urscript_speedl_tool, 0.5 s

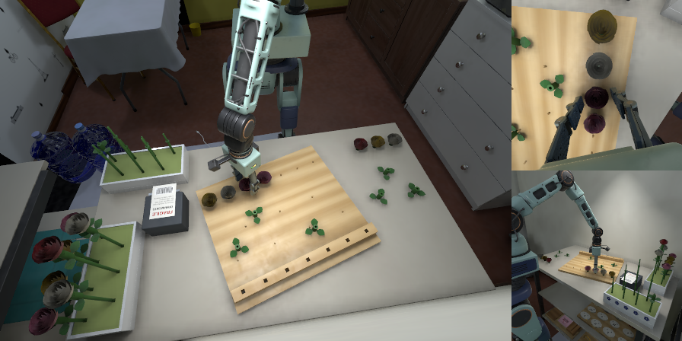R -65 681 380, 0 100 1, -68 -1 73, 62. Base. Camera 1524, -4 85 53, 100 5 0

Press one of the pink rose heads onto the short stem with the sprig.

speedl(in_tool([0.000, 0.000, 0.012, 0.00, 0.00, 0.00]), a=5)
rq_move(140)
set_base([0.000, 0.000, 0.000])
